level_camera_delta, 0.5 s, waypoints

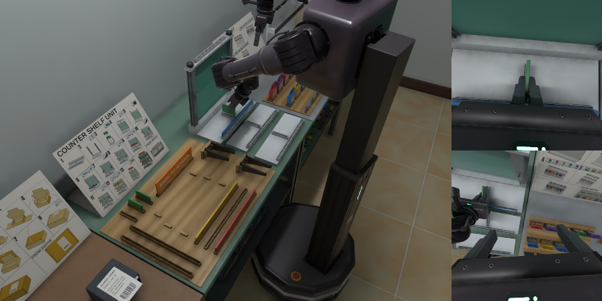R 147 780 1561, -12 99 7, 25 -3 97, 110. L 16 1062 1409, -43 87 25, 50 0 87, 5. Base. Camera 1137, 0 69 72, 100 0 0

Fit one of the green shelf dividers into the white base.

R500500500500500500500 L500508500501499501495 B500500500
